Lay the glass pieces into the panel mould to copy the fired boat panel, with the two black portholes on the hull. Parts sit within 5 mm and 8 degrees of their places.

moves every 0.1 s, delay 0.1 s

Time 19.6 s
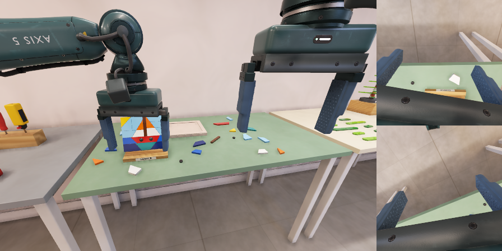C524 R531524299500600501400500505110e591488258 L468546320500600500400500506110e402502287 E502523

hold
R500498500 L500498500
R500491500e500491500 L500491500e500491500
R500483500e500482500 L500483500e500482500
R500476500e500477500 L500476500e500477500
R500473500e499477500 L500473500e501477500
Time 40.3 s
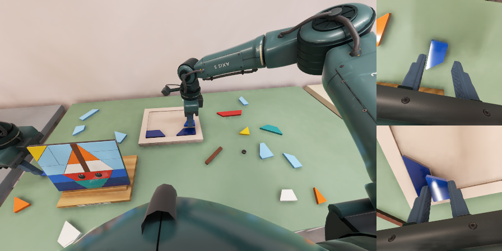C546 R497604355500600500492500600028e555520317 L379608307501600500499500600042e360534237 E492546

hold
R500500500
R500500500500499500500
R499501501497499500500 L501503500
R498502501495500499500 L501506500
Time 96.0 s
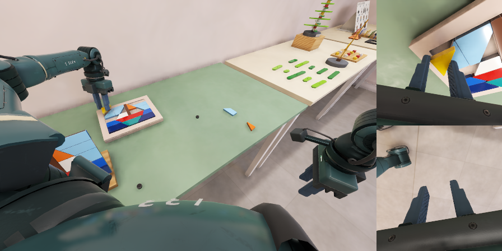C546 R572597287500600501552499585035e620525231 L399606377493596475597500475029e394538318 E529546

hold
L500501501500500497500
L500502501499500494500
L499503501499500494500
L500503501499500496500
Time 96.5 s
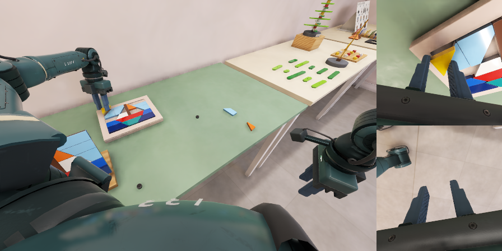C546 R572597287500600501552499585035e620525231 L399606377498596474597495475029e394539318 E529546

L500505500499500498500e502499503
L500507500e502499503
L500506500e501499501
hold
hold
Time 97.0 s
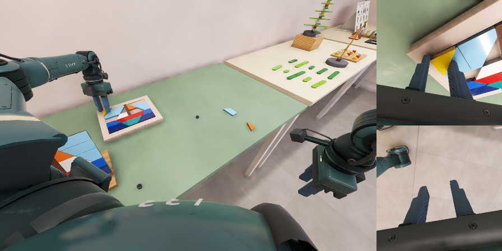C546 R572598288500600501552499585035e620526231 L399609377500596473597492475029e395539319 E529546

L500501500500500500510
L500501500500500500505
hold
hold
L500498500
L500492500
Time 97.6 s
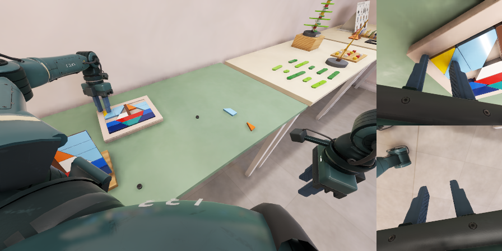C546 R572598288500600501552499585035e620526231 L399610377501596473597492475034e395539319 E529546

L498485499500500500505
L488482495503499499500
L475484489505497499500
L462488483508496500500
L454492480510496500500
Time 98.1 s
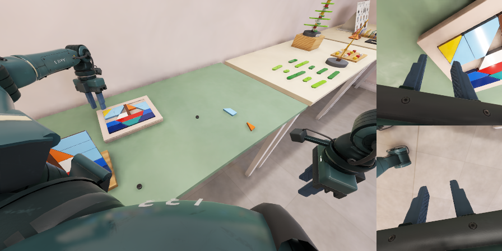C546 R572598287500600501552499585035e619526231 L396603376501597475597493476039e390538314 E529546

L451496479511496499500
L450498479511495499500
L450500478511495500500
L450501478511496500500e485513461
L449503478511496500500
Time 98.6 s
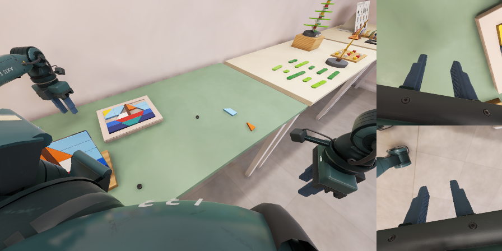C546 R572598287500600501552499585035e620526231 L369600364504600496599496484039e376542292 E529546

L449505479511495501500
L449506478511495501500
L452507479511496501500
L457509481510496501500
L464510485508496501500e499510487
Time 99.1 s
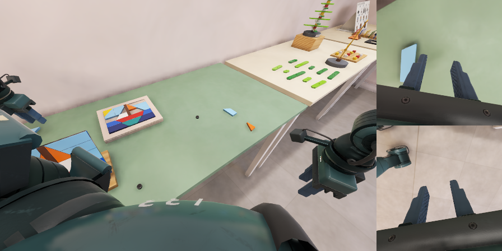C546 R572598288500600501552499585035e620526231 L345602354503599515600498490039e371547276 E529546

L476511490505498501500
R500500500 L485510494503499501500
L494506498
L498502499
hold
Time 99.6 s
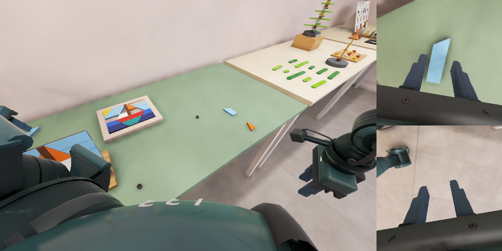C546 R572598287500600501552499585035e620526231 L330607348501597526600500495039e371550272 E529546

hold
L500506500
L500511500
L500512501
L500511501
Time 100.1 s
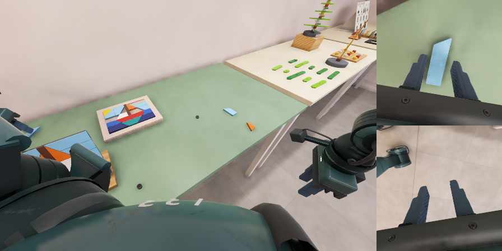C546 R572598287500600501552499585035e620526231 L330610348501597525600501495039e371551272 E529546

L500508500
L499505500
L500503500
L500501500500500500479
hold
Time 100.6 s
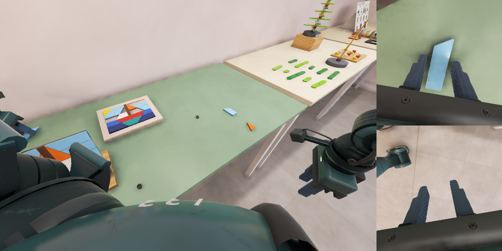C546 R572598287500600501552499585035e620526231 L330614349501597525600500495039e371552273 E529546

hold
hold
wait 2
L500499500
L500492500500500500490
L502485501500499500500
